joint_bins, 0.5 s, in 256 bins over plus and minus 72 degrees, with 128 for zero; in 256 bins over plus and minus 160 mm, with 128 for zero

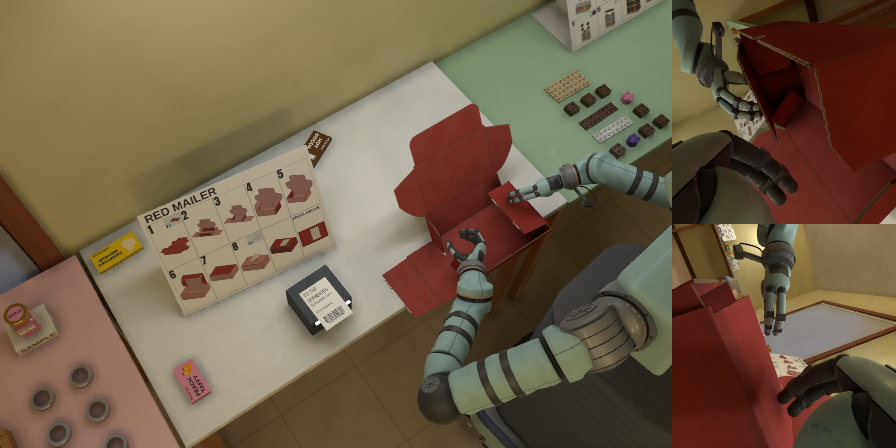R joints 4 28 -21 107 95 -44 -72, 419 -91 866, 53 43 -73, 11 82 56, 56, tips 13 5 104, 18 74 105, 3 73 106. L joints 30 62 -65 122 -22 -25 15, 429 132 899, 91 -8 -41, 9 100 0, 28, tips 12 -19 104, 18 -59 105, 4 -60 105. Torso joints 297. Base. Camera 6 855 2404, 38 -31 -87, -66 -76 -1

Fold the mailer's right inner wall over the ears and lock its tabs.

128 128 128 128 128 128 128 177 128 128 128 128 128 128 128 128 128 120 117 135 110 113 142 128 89 128 128 128 128 128 128 128 128 128 128 128 128 128
